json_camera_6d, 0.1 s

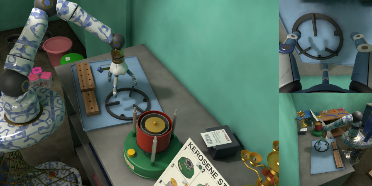R -98 -36 1448, 1 78 63, 25 -61 75, 141, tips 0 -78 147, 68 39 147, -68 39 147. Base. Camera 1052, 4 -74 -68
{"arm": {"position": [-0.098, -0.036, 1.448], "rotation": [-0.969, -0.147, 0.197, 0.245, -0.613, 0.751], "gripper": 0.141, "thumb": [0.000, -0.078, 0.147], "index": [0.068, 0.039, 0.147], "middle": [-0.068, 0.039, 0.147]}, "base": [0.000, 0.000, 0.000]}

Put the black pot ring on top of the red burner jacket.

{"arm": {"position": [-0.100, -0.020, 1.466], "rotation": [-0.970, -0.144, 0.194, 0.241, -0.616, 0.750], "gripper": 0.141, "thumb": [0.000, -0.079, 0.147], "index": [0.068, 0.039, 0.147], "middle": [-0.068, 0.039, 0.147]}, "base": [0.000, 0.000, 0.000]}
